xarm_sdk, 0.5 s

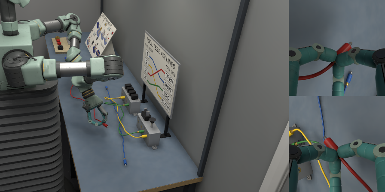R 395 -207 84, 35 -55 -76, -38 65 -65, 3, tips 0 -7 129, 11 4 132, -9 2 133. L 397 316 85, 35 56 -75, 37 65 66, 3, tips 0 7 128, 11 -3 132, -10 -3 132. Base. Camera 102 -1358 974, 34 79 -52, 94 -34 9
right.set_servo_cartesian([395.3, -206.9, 84.2, -139.2, 0.8, -149.0])
right.set_gripper_position(19)
right.move_thumb(0.0, -7.4, 128.8)
right.move_index(11.0, 3.7, 132.3)
right.move_middle(-9.5, 2.4, 132.8)
left.set_servo_cartesian([396.5, 316.2, 85.1, 138.8, 1.0, 149.5])
left.set_gripper_position(17)
left.move_thumb(0.0, 6.8, 127.7)
left.move_index(10.7, -2.8, 132.3)
left.move_middle(-9.9, -3.0, 132.0)
base.move(0.0, 0.0, 0.0)

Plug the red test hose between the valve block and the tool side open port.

right.set_servo_cartesian([441.8, -198.4, 100.0, -137.6, 0.9, -126.5])
right.set_gripper_position(0)
right.move_thumb(0.0, -4.8, 127.6)
right.move_index(-0.2, -0.1, 124.3)
right.move_middle(3.4, -1.5, 123.8)
left.set_servo_cartesian([440.8, 175.9, 101.0, 137.6, 1.0, 127.0])
left.set_gripper_position(0)
left.move_thumb(0.0, 2.9, 125.8)
left.move_index(-5.8, 2.7, 119.3)
left.move_middle(5.6, 3.1, 119.5)
